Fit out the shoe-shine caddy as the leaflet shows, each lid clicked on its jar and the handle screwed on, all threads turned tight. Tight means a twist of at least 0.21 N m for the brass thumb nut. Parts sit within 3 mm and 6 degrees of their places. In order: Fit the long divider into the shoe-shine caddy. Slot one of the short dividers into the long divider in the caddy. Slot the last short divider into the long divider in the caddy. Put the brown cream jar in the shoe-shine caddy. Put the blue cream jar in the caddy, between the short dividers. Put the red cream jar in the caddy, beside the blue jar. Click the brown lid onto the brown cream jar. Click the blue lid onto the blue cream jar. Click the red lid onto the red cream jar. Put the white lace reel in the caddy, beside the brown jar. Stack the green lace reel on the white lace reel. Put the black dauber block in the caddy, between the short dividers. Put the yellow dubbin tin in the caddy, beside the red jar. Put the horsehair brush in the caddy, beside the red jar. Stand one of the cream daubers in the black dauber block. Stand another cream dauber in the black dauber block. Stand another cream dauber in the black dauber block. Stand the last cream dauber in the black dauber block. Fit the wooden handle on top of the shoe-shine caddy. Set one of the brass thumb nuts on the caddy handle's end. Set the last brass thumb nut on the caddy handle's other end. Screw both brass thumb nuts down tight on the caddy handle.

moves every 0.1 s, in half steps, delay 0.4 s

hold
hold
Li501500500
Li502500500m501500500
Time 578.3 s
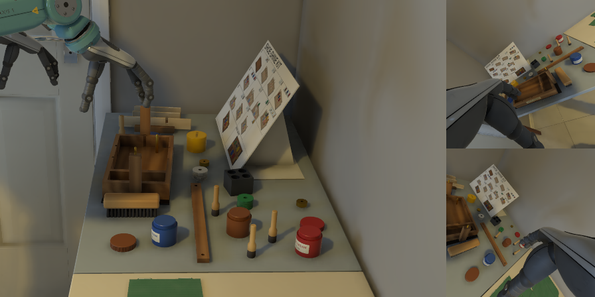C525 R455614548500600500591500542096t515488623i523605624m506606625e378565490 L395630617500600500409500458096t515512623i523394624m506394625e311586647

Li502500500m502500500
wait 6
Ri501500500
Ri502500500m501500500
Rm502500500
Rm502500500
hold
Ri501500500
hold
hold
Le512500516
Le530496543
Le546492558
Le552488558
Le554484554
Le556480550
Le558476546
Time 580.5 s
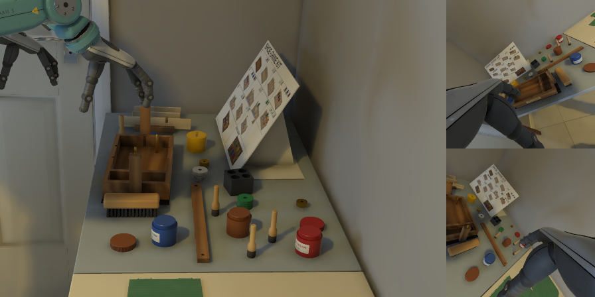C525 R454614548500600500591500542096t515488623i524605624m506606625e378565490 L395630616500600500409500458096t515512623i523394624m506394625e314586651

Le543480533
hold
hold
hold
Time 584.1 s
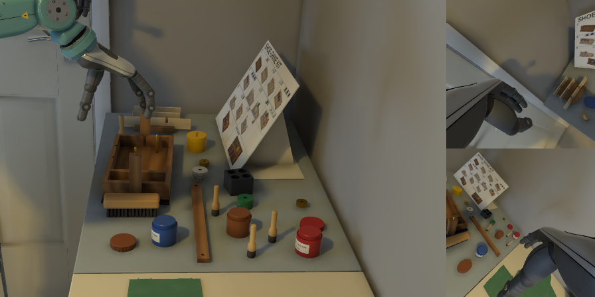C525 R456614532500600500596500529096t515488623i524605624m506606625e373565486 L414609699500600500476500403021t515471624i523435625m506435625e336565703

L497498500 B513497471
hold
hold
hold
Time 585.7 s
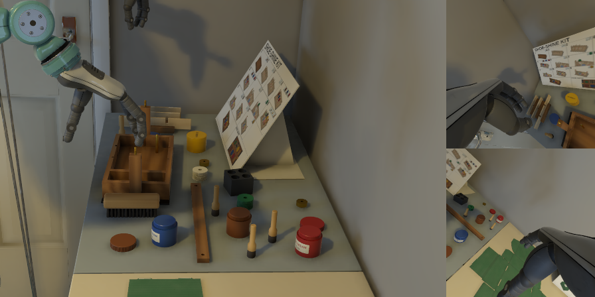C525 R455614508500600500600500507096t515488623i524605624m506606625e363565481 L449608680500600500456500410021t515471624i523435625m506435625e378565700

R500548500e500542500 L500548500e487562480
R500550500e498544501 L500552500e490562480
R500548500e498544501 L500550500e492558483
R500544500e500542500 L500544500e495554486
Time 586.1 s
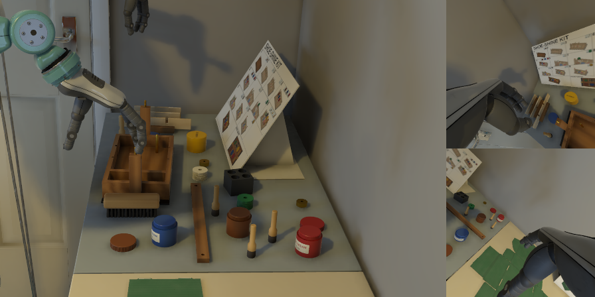C525 R455619508500600500600500507096t515488623i524605624m506606625e363568481 L449613680500600500456500410021t515471624i523435625m506435625e377571697

R500542500e500542500 L498542501e493552488
R500538500e502540499 L500540500e496550488
R500540500e502540499 L500540500e496550488
R500542500e502540499 L500542500e496552488
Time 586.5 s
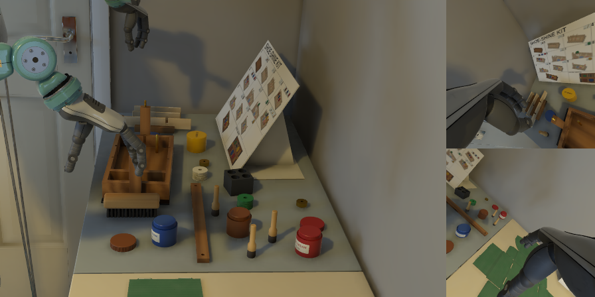C525 R455629508500600500600500507096t515488623i524605624m506606625e363578481 L449624680500600500456500410021t515471624i523435625m506435625e375584693

R500544500e500542500 L500542500e495552486
R500542500e500542500 L500542500e496552485
R500540500e502540499 L500540500e497552487
R500542500e502540499 L500542500e496552485
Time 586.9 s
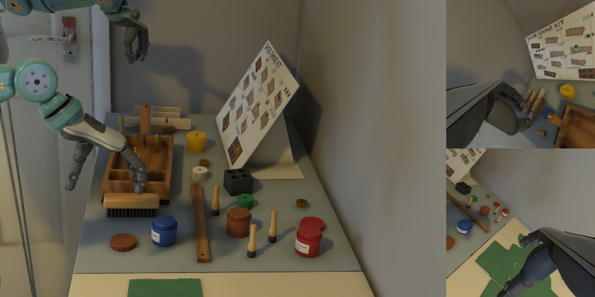C525 R455637508500600500600500507096t515488623i524605624m506606625e363587481 L449631680500600500456500410021t515471624i523435625m506435625e374595691

R500542500e502540499 L500542500e496552485
R500540500e502542499 L500542500e497552482
R500540500e502542499 L500540500e496554478
R500538500e500540497 L500536500e496554478
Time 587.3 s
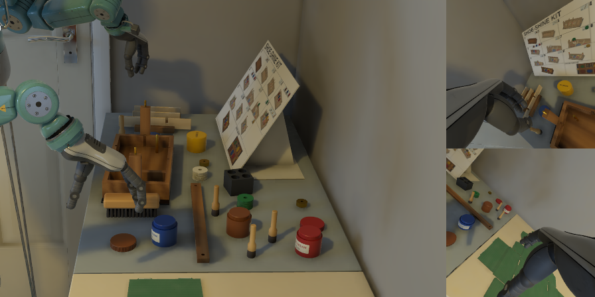C525 R455647508500600500600500507096t515488623i524605624m506606625e363595481 L449642680500600500456500410021t515471624i523435625m506435625e373606688

R500528500e501536494 L500528500e499552478
R500514500e502522496 L500516500e499538476
Le497518480
hold
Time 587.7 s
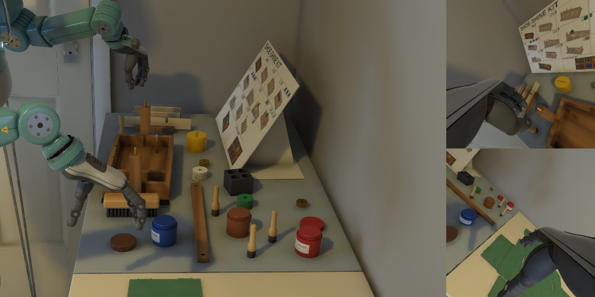C525 R455656508500600500600500507096t515488623i524605624m506606625e363604481 L449651680500600500456500410021t515471624i523435625m506435625e372618684

hold
L500502500
hold
L502504509500498500500
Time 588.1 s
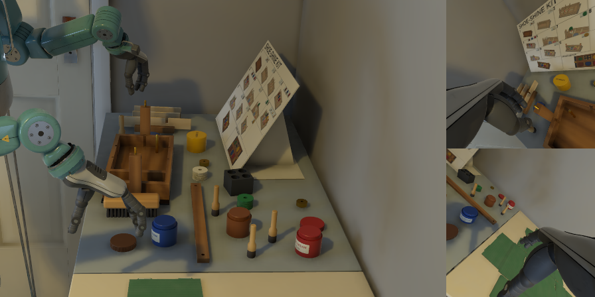C525 R455659508500600500600500507096t515488623i524605624m506606625e363609480 L449653680500600500456500410021t515471624i523435625m506435625e371626680

L507512525500492500500
L512522546500484500500
L519534564500478500500
L520544575500474500500
L519552574500474500500
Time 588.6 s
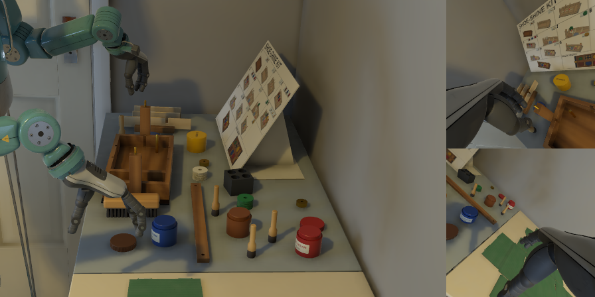C525 R455659508500600500600500507096t515488623i524605624m506606625e363609480 L449654680500600500456500410021t515471624i523435625m506435625e371626680

L517558572502476499500
L519562571502476499500
L518560569502476499500
L517556565500478500500
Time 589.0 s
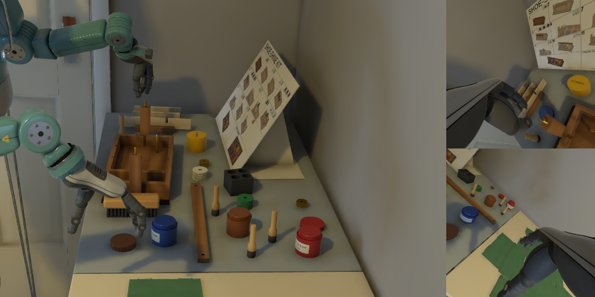C525 R455659508500600500600500507096t515488623i524605624m506606625e363609480 L453660693499600500470499405021t515471624i523435625m506435625e374625680

L515548556502480499500
L512536542502486499500
L507522525502492499500
hold
